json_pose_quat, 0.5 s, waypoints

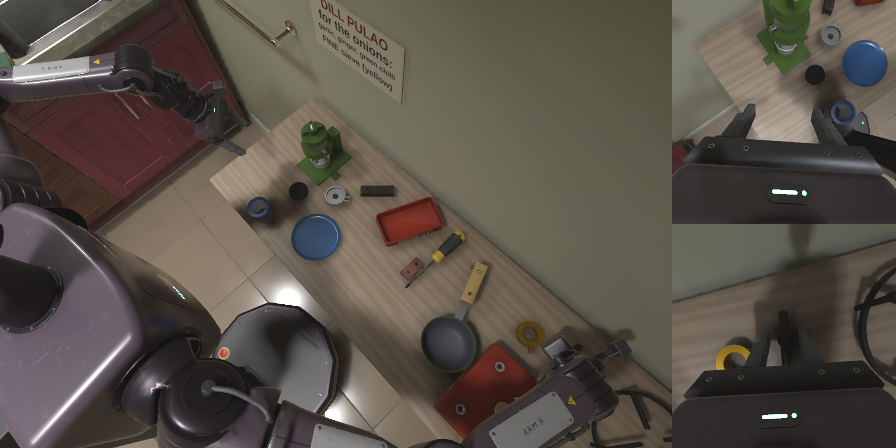R 531 -658 24, 40 -14 -91, -33 -95 0, 41. L 483 253 173, 30 -34 -89, -75 -66 0, 81. Base. Camera 237 -373 952, 24 32 -92, 62 -78 -11
{"right": {"position": [0.531, -0.658, 0.024], "rotation": [0.035, 0.963, -0.162, 0.214], "gripper": 0.041}, "left": {"position": [0.483, 0.253, 0.173], "rotation": [0.097, 0.886, -0.400, 0.215], "gripper": 0.081}, "base": [0.000, 0.000, 0.000]}

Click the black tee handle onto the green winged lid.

{"right": {"position": [0.530, -0.658, 0.017], "rotation": [0.038, 0.962, -0.161, 0.216], "gripper": 0.010}}
